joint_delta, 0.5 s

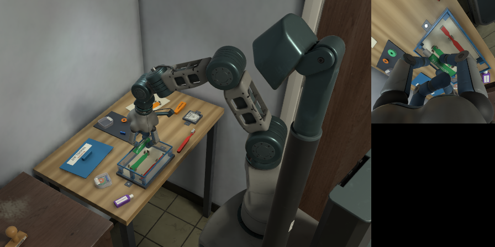R joints 49 -74 25 99 6 46 -81, 580 45 874, 18 1 -98, -22 98 -3, 25, tips 0 -22 158, 33 0 158, 0 22 158, 24 0 99. Torso joints 529. Base. Camera -260 649 1827, 54 -54 -65, -70 -71 0

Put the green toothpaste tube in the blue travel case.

R441569555420454600516502t500500500i492500498m500502500r500500500 B500500500
